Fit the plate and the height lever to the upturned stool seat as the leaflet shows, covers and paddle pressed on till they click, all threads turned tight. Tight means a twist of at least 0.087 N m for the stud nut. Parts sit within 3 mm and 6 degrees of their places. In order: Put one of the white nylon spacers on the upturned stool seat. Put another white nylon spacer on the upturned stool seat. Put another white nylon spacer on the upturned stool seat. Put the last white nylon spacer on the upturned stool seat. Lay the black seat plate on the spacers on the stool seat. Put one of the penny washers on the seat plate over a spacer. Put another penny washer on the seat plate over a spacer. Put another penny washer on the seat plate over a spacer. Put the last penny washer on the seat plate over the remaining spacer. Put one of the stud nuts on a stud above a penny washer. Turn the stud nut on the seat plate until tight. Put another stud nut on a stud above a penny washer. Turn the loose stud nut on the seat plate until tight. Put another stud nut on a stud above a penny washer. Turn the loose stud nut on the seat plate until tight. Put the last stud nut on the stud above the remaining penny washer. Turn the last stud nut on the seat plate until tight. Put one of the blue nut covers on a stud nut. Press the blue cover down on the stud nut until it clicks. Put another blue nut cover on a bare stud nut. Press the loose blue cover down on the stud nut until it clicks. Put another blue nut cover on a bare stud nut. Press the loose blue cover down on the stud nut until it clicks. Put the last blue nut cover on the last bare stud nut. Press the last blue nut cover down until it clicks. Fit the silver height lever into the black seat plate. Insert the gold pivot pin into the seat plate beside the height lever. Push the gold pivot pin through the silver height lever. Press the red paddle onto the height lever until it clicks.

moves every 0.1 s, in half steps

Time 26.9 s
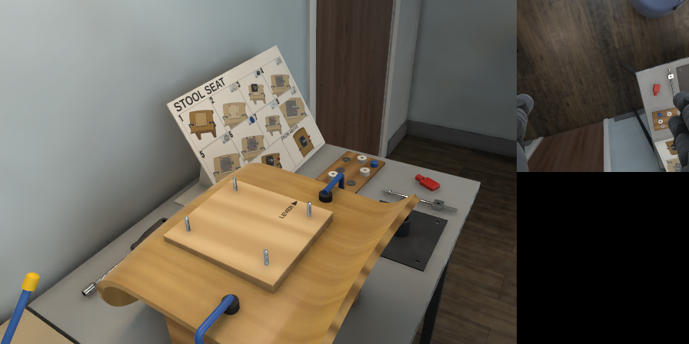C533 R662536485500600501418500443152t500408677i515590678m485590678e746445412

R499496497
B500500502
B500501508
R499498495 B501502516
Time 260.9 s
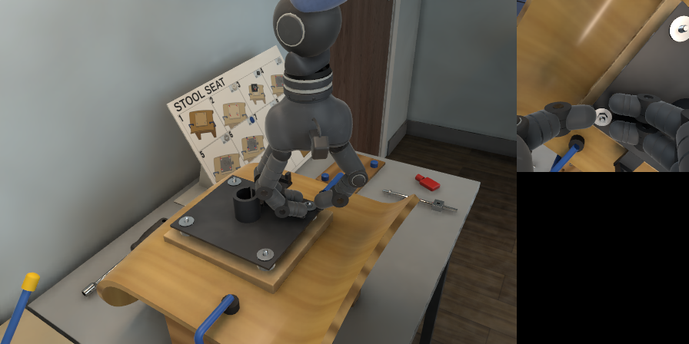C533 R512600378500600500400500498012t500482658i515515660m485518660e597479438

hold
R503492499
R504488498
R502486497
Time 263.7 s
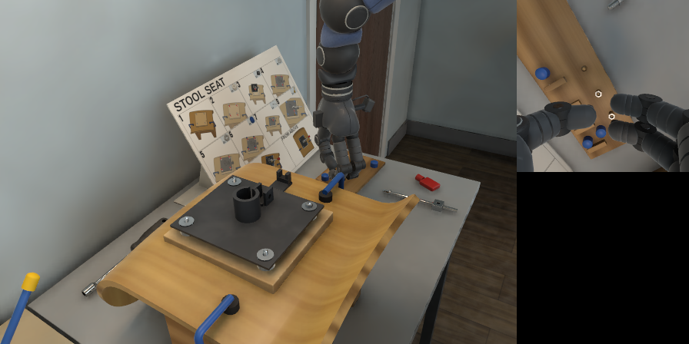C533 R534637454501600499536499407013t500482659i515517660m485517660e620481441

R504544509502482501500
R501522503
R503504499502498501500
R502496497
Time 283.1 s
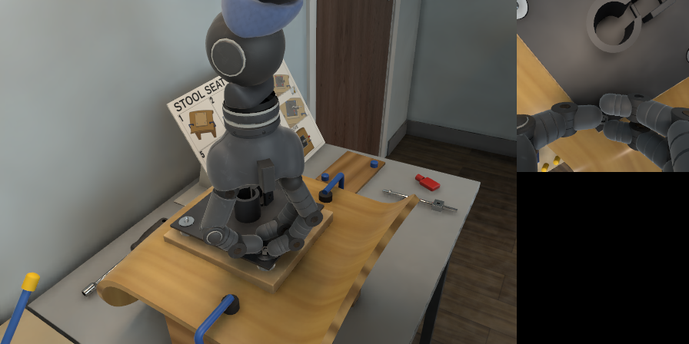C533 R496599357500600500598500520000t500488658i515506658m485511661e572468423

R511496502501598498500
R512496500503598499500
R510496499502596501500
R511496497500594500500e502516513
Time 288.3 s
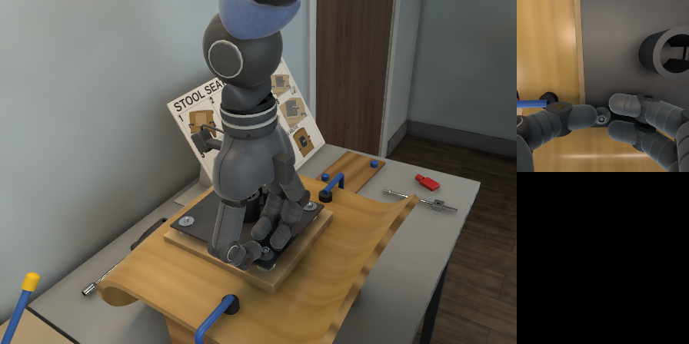C533 R495599357500600501555499584011t500483659i515515660m485516660e572465420

R501496491500402500500e497484485
R501496491498402499500e501486487
R504498493498402499500e502488489
R504498493497402501500
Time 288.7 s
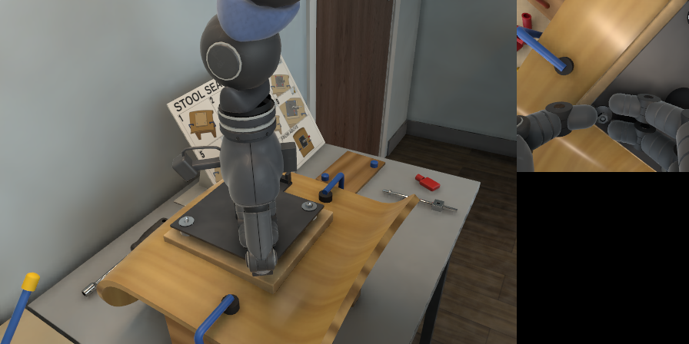C533 R495599355500600501484499599011t500483659i515515660m485516660e571461415

R503496495499428502500
R502496497500468500500
hold
R503498499500500500500
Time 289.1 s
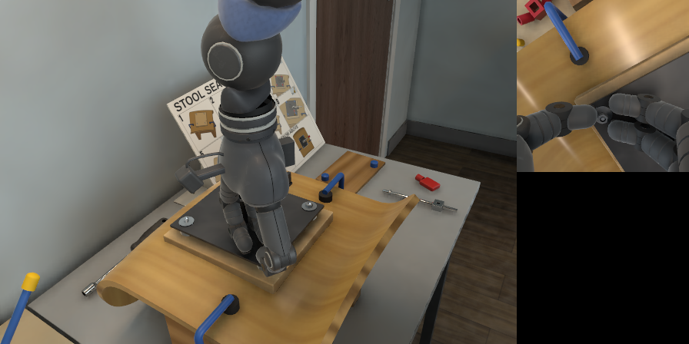C533 R495599355500600500462500592011t500483659i515515660m485516660e571459414

Rt500502500m500499500
Rt500506500i500496500m500495500
hold
R502496497t500504500i500496500m500495500
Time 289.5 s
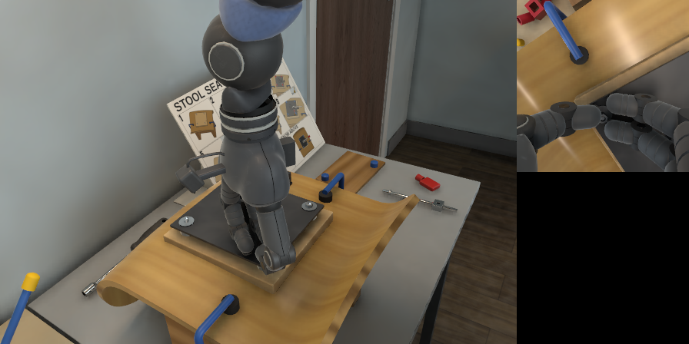C533 R495599355500600500462500592004t500487659i515513660m485513660e572460414

Rt500499500i500496500m500495500
Ri500496501m500499500
Rt500500499i500501500m500499499
Rt500503498i500500499m500497498
Rt500505497i500499498m500496497
R503496499500516500500t500506497i500497498m500495497
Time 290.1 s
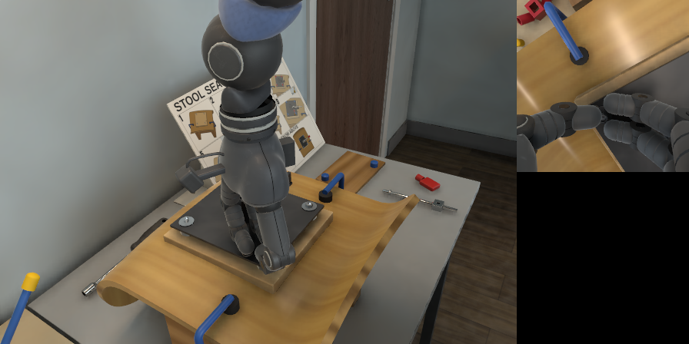C533 R495599355500600500462500592001t500487658i515510659m485512661e572459414

R502496501500544500500m500494497
R502496504502570501500
R501498505502588501500
R503498506502596501500
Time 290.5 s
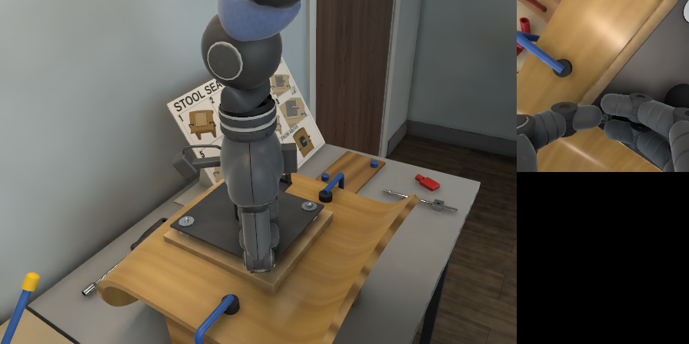C533 R495599356500600501508499600000t500488658i515507658m485513661e571462416

R503498506500598500500
R506498506500598500500
R506498506502600501500
R509498505502600501500
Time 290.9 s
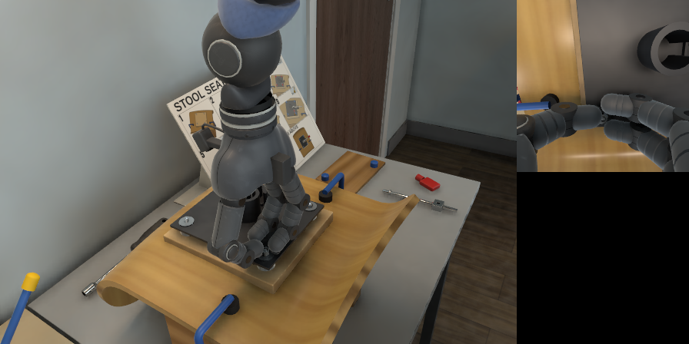C533 R495599357500600500573500569000t500487659i515507658m485512661e572466420

R509498505502600501500
R510498503502598501500e501516514
R511498502503598499500e499514513
R509498501501596498500e498518515
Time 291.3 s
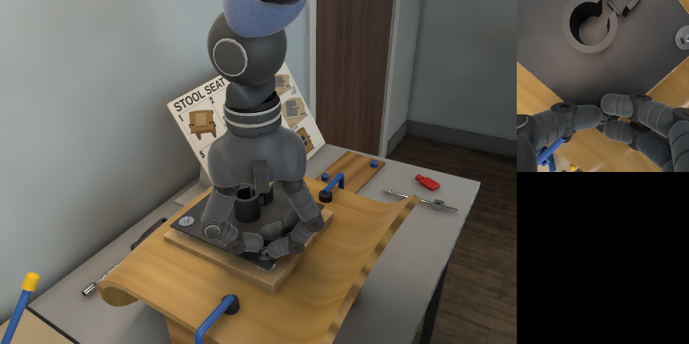C533 R496599358500600500600500502000t500487659i515507658m485512661e572469423

R510498499500596500500e500520516
R510498499502594501500e500520516
R511498497502594501500e499522513
R509498496500594500500e499520513
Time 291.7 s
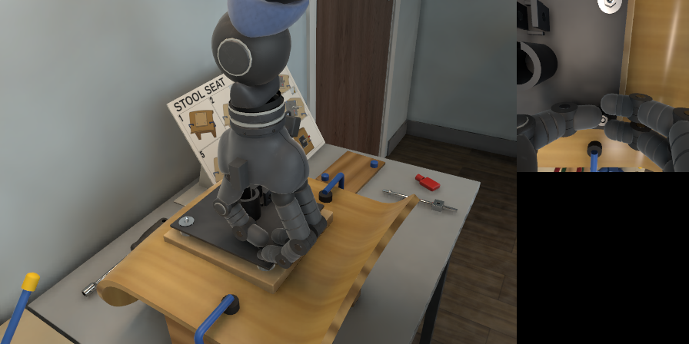C533 R497599357500600500577500436000t500487659i515507658m485512661e573473426

R507498495500594500500e497520512
R506498494500596500500
R506498494502594501500
R504498493502594501500
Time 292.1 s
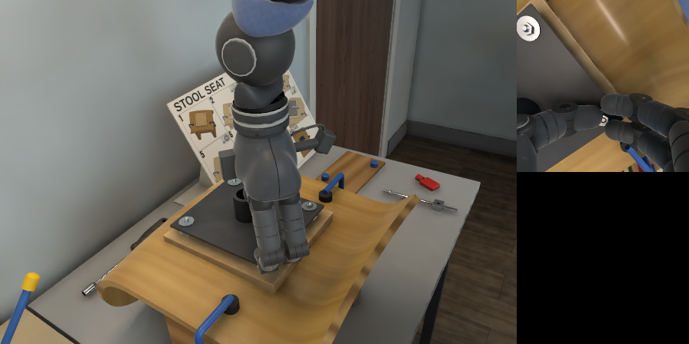C533 R498599357500600499525499403000t500488658i515507658m485513661e572476428

R502498492500594500500
R502498492500596500500
R501498494500594500500
R500498493500594500500
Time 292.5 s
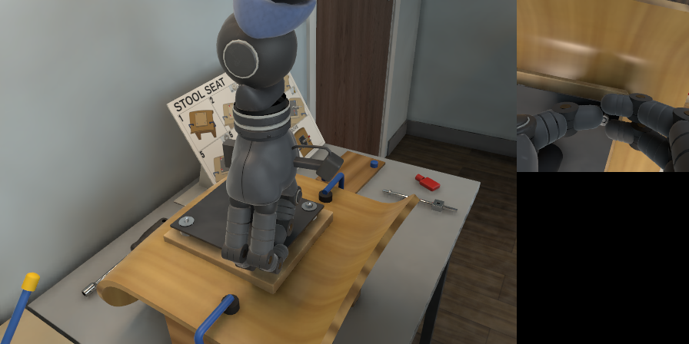C533 R498599355500600499449499414000t500488658i515507658m485513661e571479429

R499498495500594500500
R498498496500596500500
R496498495502594501500
R497498498502594501500
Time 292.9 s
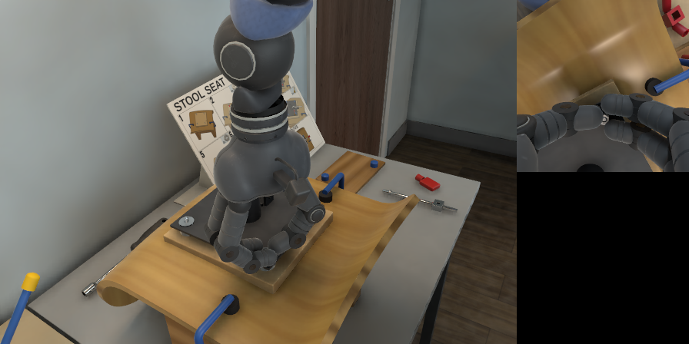C533 R497600354500600499408499460000t500489658i515507658m485513661e569481430

R495498497500594500500
R497498498500582500500
R498496499500548500500
hold
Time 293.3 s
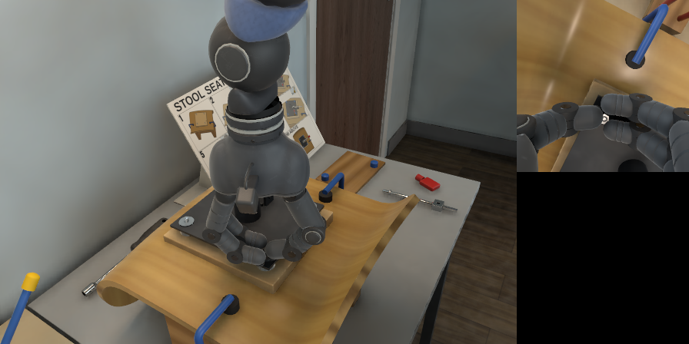C533 R496600354500600500402500521000t500489658i515507658m485512661e568482430

hold
R501496498502494501500t500504498i500499500
R501496498500484500500t500502499m500497499
R504496498500466500500t500499500i500501500m500501500
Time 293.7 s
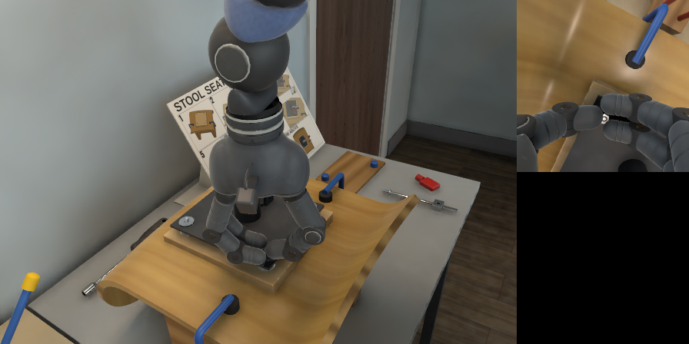C533 R496600354500600500402500519000t500488658i515507658m485512661e568482430

R505496499499446502500t500498500i500503500m500502500
R505496499499424502500t500497500i500504500m500504500
R507498500500408500500t500496500i500505500m500505500
R509498501500404500500i500505501m500503500
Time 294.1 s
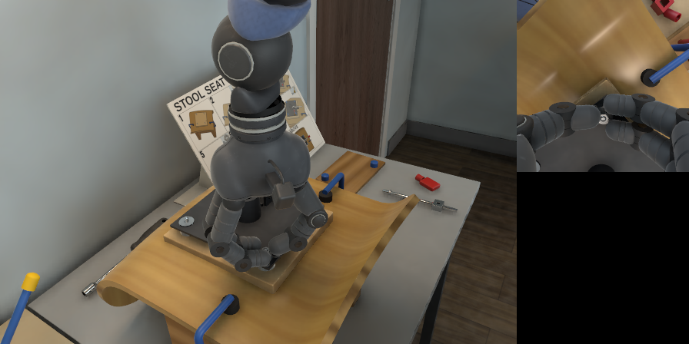C533 R497600354500600499406499467005t500485658i515511658m485515661e569481430

R509496501500404500500t500497500i500504501
R508496502500406500500i500503501m500500499
R507498504500406500500i500502501
R505498503500406500500i500502501e506490497
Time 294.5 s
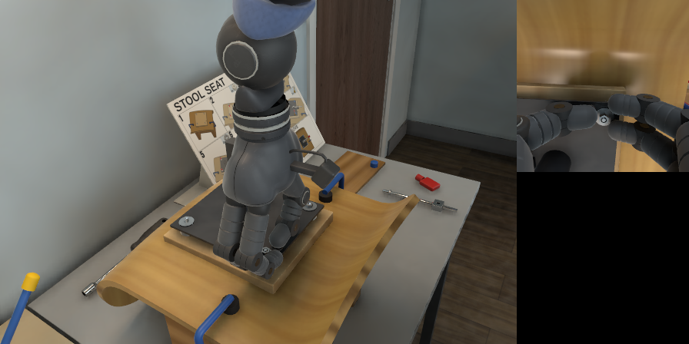C533 R498600355500600499450499413010t500483658i515515659m485516660e571479430

R504496505500406500500
R504496505500406500500i500501501
R502498504500406500500
R500496504500406500500
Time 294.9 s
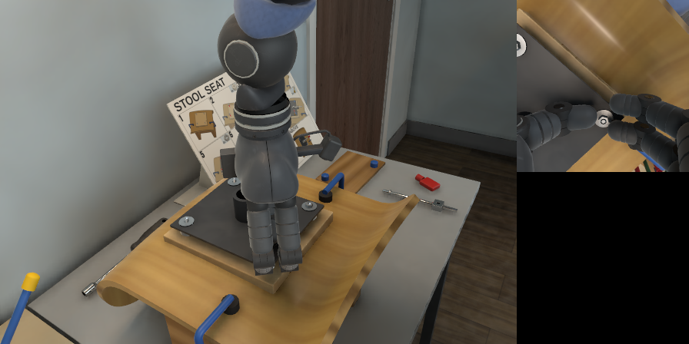C533 R498600356500600499517499402011t500482658i515516660m485516660e572476428

R500496504500406500500
R499496502500408500500
R499496502500406500500
R496496502500406500500
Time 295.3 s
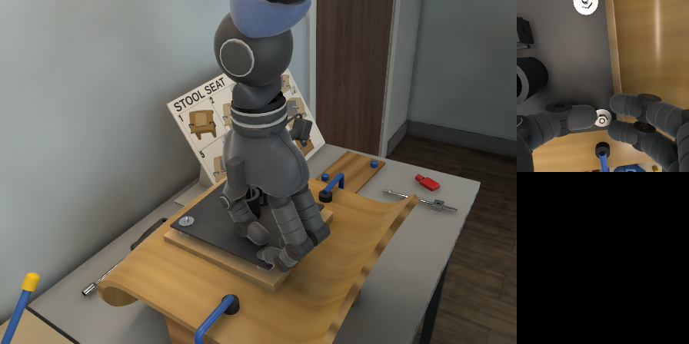C533 R498600357501600500577499436011t500482658i515516660m485516660e573473426

R496498502500406500500e500486488
R496498500500406500500
R497496498500404500500
R497496498500402500500
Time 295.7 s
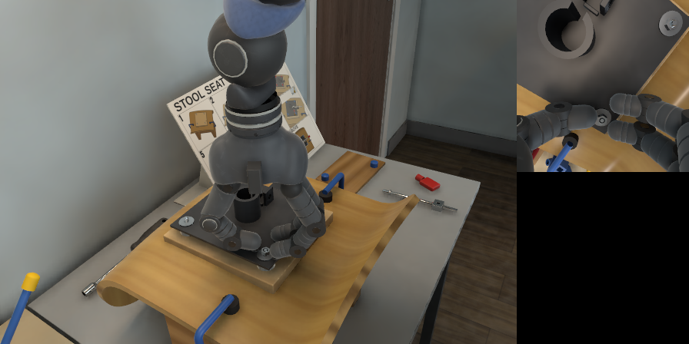C533 R496600358501600501600499502011t500482658i515516660m485516660e572469423

R498498496498402499500
R498498496498402499500
R499496495499402502500
R500496493499404502500
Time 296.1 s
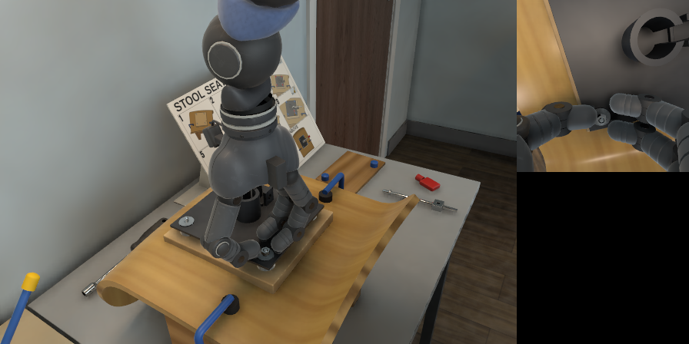C533 R495600357500600501573499568011t500482658i515516660m485516660e572466420

R500496493500402500500
R500496493500402500500e497484485
R501496491498404499500
R504498493498402499500
